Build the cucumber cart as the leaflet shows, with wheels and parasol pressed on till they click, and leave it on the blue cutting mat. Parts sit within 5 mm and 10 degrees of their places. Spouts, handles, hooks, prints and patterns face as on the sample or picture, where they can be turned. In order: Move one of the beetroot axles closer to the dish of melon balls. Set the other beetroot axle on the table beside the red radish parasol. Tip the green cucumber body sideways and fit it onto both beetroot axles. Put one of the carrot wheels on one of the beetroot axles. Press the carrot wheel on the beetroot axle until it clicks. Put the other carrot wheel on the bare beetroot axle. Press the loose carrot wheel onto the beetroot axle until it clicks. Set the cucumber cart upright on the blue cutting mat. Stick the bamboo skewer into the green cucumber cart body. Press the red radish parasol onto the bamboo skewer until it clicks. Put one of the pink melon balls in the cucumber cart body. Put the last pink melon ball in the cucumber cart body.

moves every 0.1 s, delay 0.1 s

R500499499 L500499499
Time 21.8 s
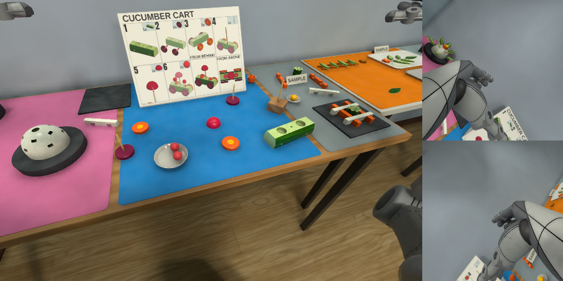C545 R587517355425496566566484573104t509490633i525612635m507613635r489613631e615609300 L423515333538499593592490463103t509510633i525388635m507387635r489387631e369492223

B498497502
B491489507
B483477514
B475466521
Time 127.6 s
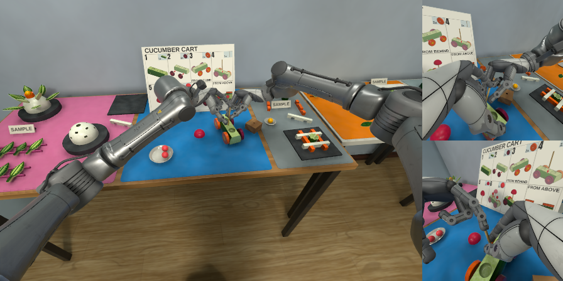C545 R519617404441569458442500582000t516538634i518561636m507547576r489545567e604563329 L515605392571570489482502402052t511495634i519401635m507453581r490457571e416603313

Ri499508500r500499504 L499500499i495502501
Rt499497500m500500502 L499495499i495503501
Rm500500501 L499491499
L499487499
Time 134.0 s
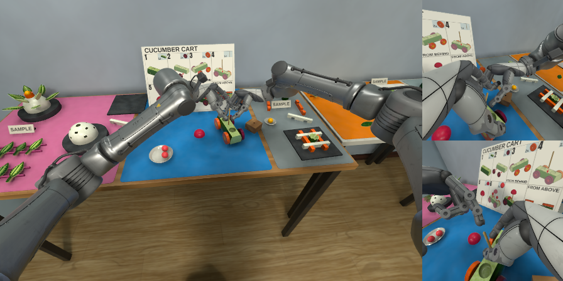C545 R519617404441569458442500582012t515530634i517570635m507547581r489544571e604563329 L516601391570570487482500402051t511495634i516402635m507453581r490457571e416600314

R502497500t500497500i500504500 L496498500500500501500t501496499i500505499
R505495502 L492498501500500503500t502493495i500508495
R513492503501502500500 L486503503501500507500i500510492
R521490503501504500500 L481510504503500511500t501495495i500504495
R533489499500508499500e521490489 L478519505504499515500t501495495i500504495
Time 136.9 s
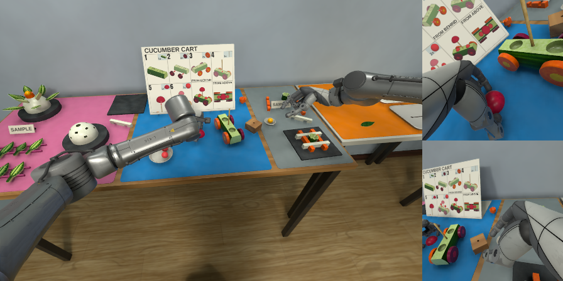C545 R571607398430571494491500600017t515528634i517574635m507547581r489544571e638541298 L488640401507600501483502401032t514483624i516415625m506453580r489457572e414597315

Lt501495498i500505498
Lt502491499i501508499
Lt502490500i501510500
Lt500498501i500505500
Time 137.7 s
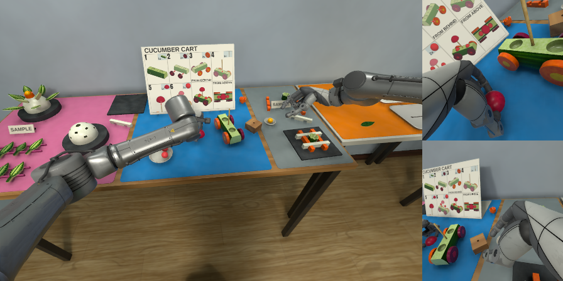C545 R571607398430571494491500600017t515528634i517574635m507547581r489544571e638541298 L488640401507600501483502401025t515479623i517422623m506453578r489457570e414598315

Lm501500497r500500497
Lt500494499m500500497r500500497
Lt500495499m500500497r500500497
L500496499
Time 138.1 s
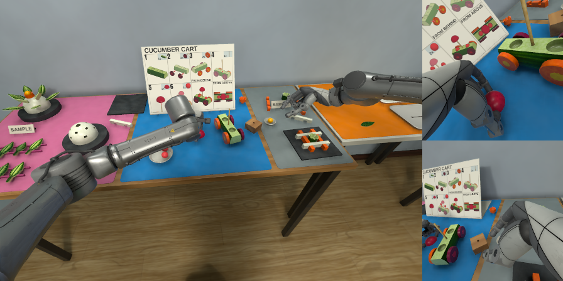C545 R571607398430571494491500600017t515528634i517574635m507547581r489544571e638541298 L488640401507600501483502401025t515479622i517423624m507453574r489457566e414598315

L500491499m500500497r500499497e501493504
L503481499501501500500e501488507
L506470499501502500500
L511460499500503500500m500499499r500498499
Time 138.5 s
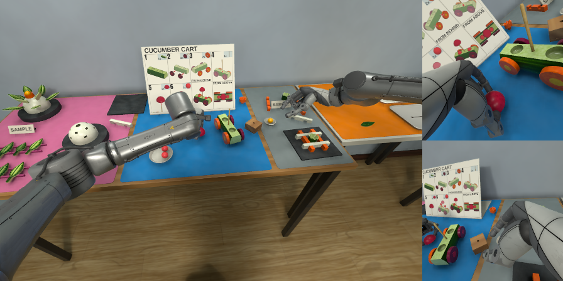C545 R571607398430571494491500600017t515528634i517574635m507547581r489544571e638541298 L489636401507600501482502402025t515479622i517423624m507453571r489456563e413595316

L516452500500504500500
L522450500500505500500
L526452500500506500500
L530455501500508500500
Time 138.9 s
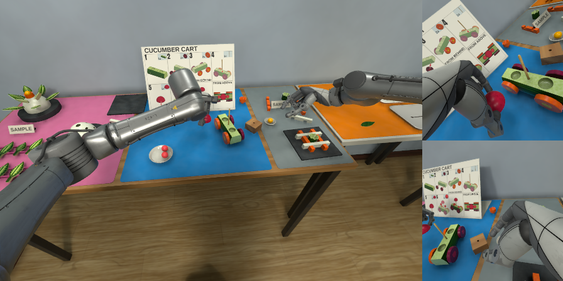C545 R571607398430571494491500600017t515528634i517574635m507547581r489544571e638541298 L497617401507600501477503403025t515479622i517423624m507452570r489454562e417586321

L533458501501509500500e524471514
L535468500501509499500e525475512
L535480500501509499500
L530496500500508499500
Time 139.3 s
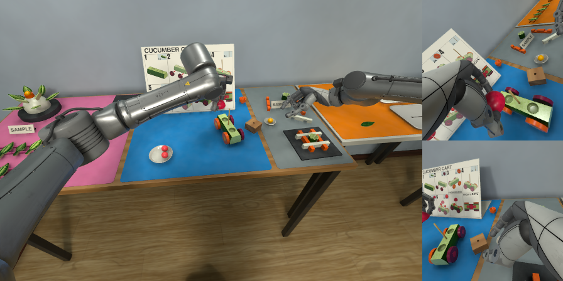C545 R571607398430571494491500600017t515528634i517574635m507547581r489544571e638541298 L510603402508600500465503406025t515479622i517423624m507452570r489454562e425575327

L522507500500506499500
L511512500
L503509499501501500500
hold
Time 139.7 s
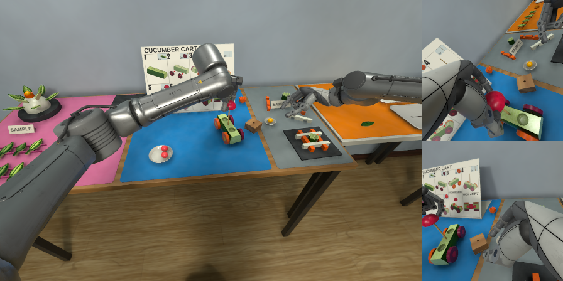C545 R571607398430571494491500600017t515528634i517574635m507547581r489544571e637541297 L518605402508600500458503409025t515479622i517423624m507452570r489454562e433574328

L499500498
hold
hold
L499500499
L499500500
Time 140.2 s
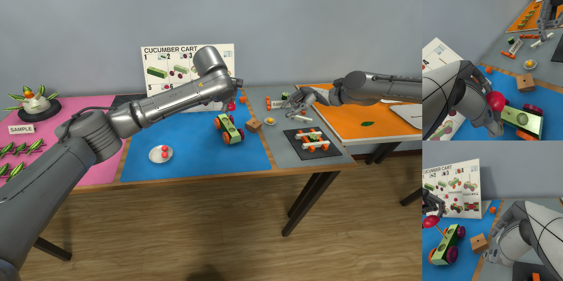C545 R571607398430571494491500600017t515528634i517574635m507547581r489544571e638541297 L519606402508600500458504409025t515479622i517423624m507452570r489454562e433575327

L499501500500500499500
L500502500
L499503499
L499503499
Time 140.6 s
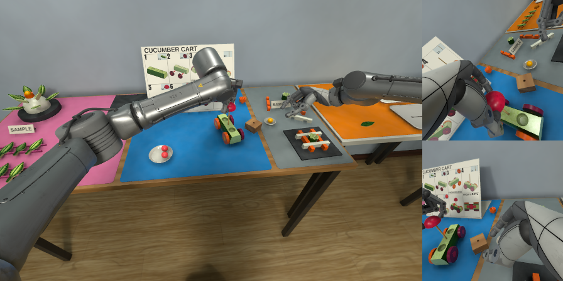C545 R571607398430571494491500600017t515528634i517574635m507547581r489544571e638541298 L519607403509600500458504409025t515479622i517423624m507452570r489454562e433576327

L499504499
L499505499
L499504499
L499502499
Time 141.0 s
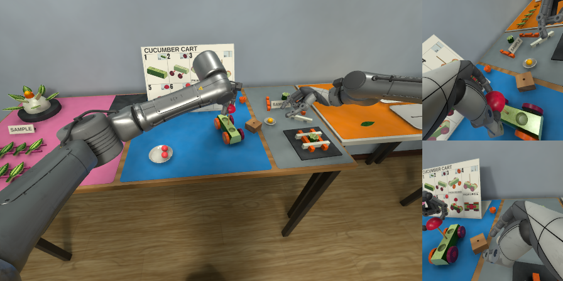C545 R571607398430571494491500600017t515528634i517574635m507547581r489544571e638541297 L519609403509600500458504409025t515479622i517423624m507452570r489454562e433577327

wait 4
L499501499
L500502499t502488498i501512497m500500501r500501501
L500504498499500501500t503478494i503521492
L499506498t504471492i505527488m500499500r500500499
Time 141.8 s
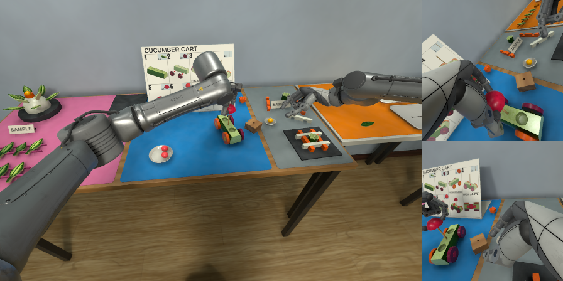C545 R571607398430571494491500600017t515528634i517574635m507547581r489544571e638541298 L519610403509600500458504409025t515479622i517423623m507452570r489454562e433578327

L499508499t503472492m500499498
L499509499t503472492i505528488
L499510499t503472492m500500498r500499499
L498511499t503472493
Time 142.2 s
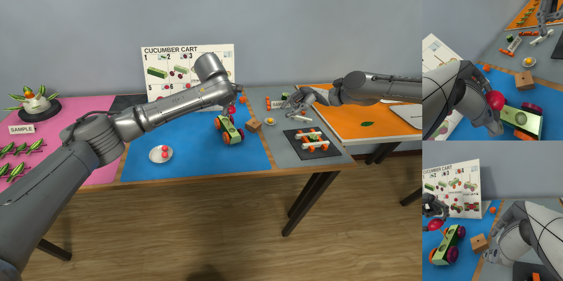C545 R571607398430571494491500600017t515528634i517574635m507547581r489544571e637541298 L519611403508600500458503409024t515477621i517423623m507451569r489454561e434578327

L498512499t503473493
Lt502473493
L498509499t502473494i505528488
L497506499t502473494
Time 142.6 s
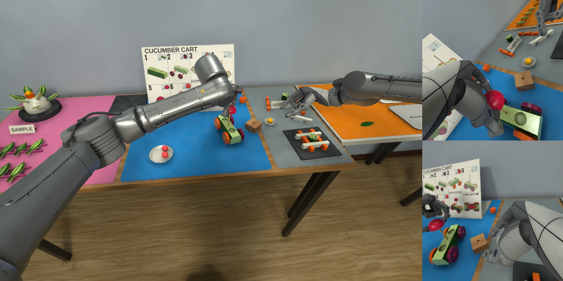C545 R571607398430571494491500600017t515528634i517574635m507547581r489544571e637541299 L519611404508600500458504409023t515477620i517423623m507451568r489453561e434578328

L497504499t502473494
L498501499t502472493
L498500498t502472493
L498499498t502472493
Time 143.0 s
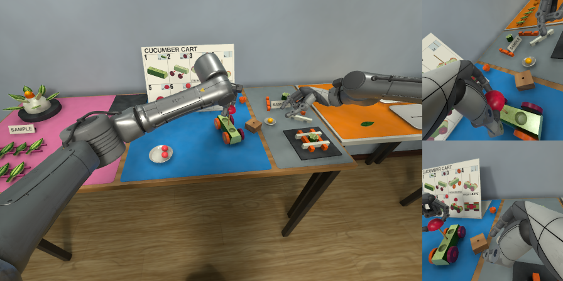C545 R571607398430571494491500600017t515528634i517574635m507547581r489544571e637541298 L519611403508600500458503409024t515478621i517424623m507451568r489453561e434578327

Lt502472493
Lt502472492
L499500499t502472492
Lt502472492
